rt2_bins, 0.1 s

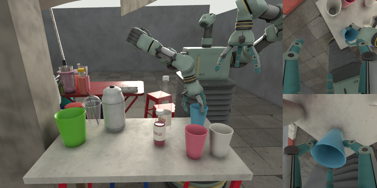R 403 -157 115, 12 30 -95, -99 -9 -15, 75, tips 0 -47 146, 38 23 147, -39 23 146. L 450 -27 336, 0 0 -100, 0 -100 0, 142, tips 0 82 147, 71 -41 147, -71 -41 147. Camera 1145 -437 459, -95 -1 -32, 0 100 -2

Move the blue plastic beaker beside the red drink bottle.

0 128 128 126 128 129 128 146 128 125 128 132 130 129 124 130 129 128 128 128 128 128 128 0 128 128 128 128 128 128 128 128 128
